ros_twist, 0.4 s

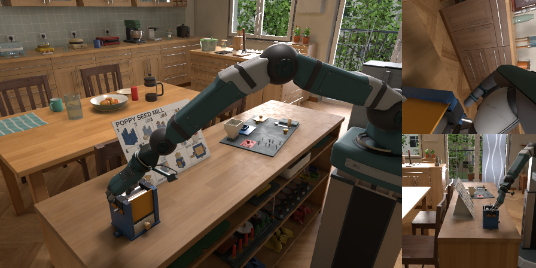R 582 -542 950, -12 -55 -83, 99 -10 -8, 22, tips 16 20 124, 15 70 126, 7 43 73. Base. Camera 932 106 1474, -67 -61 -42, -67 74 1

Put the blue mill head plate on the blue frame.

twist: {linear: {x: 0.001, y: 0.000, z: 0.107}, angular: {x: 0.00, y: 0.00, z: 0.00}}
gripper: {position: 0.018}
thumb: {thumb_x: -0.004, thumb_y: 0.007, thumb_z: 0.000}
index: {index_x: 0.000, index_y: 0.000, index_z: 0.000}
middle: {middle_x: 0.000, middle_y: 0.000, middle_z: 0.000}
cmd_vel: {linear: {x: 0.000, y: 0.000}, angular: {z: 0.000}}
